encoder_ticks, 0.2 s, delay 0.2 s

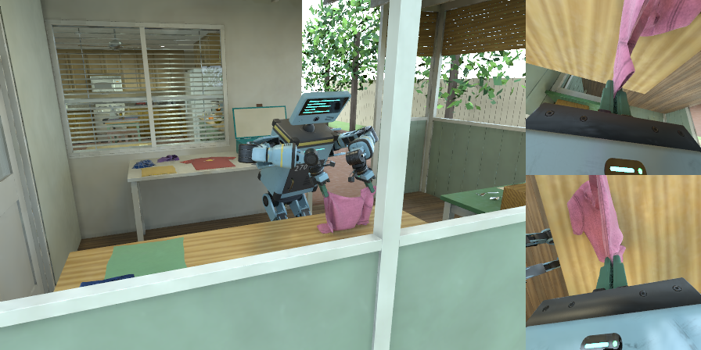R joints 134 55 -104 108 -72 67 151, 509 -211 1000, 12 35 -93, 98 -20 5, 3. L joints 133 -3 -112 68 95 -99 -36, 570 50 990, 15 48 -86, -98 20 -5, 3. Torso joints 411. Base. Camera 1728 -1317 1547, -82 50 -26, 53 85 -2
3570,2669,863,3273,1223,2809,3767,3,3564,2017,770,2816,3128,925,1635,3,411,0,0,2048

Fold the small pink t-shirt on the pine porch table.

3568,2671,864,3271,1228,2809,3763,0,3563,2015,770,2814,3128,924,1634,0,411,59,-4,2001
